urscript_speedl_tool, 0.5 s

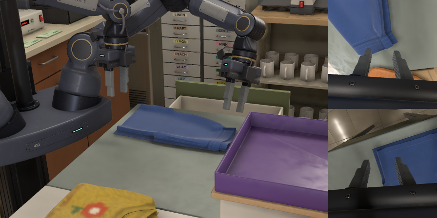R -152 481 1243, -5 99 -11, 59 12 80, 45. L 170 524 1193, -24 89 -39, 82 40 42, 38. Base. Camera 760, -2 40 92, 100 4 0

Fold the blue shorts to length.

speedl(in_tool([-0.029, -0.153, 0.010, -0.07, 0.02, 0.13]), a=5) # right
rq_move(141) # right
speedl(in_tool([-0.022, -0.020, 0.019, -0.12, 0.29, 0.57]), a=5) # left
rq_move(158) # left
set_base([0.000, 0.000, 0.000])
